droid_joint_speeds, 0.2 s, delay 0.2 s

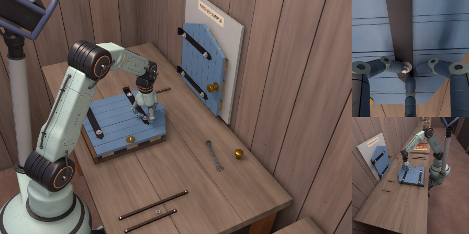R joints -31 20 101 -7 51 67, 402 246 56, 0 0 -100, 84 -53 0, 24, tips 0 -21 134, 16 10 133, -16 10 133. Torso joints 207. Base. Camera -30 -860 1070, 35 68 -65, 89 -45 2

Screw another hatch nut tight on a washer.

[-0.04, -0.08, 0.16, -0.01, -0.06, 0.06, 0.85, 0.000, 0.000, 0.000, 0.006, 0.002, 0.001, 0.000, 0.000, 0.000, 0.000, 0.000, 0.000, 0.00]
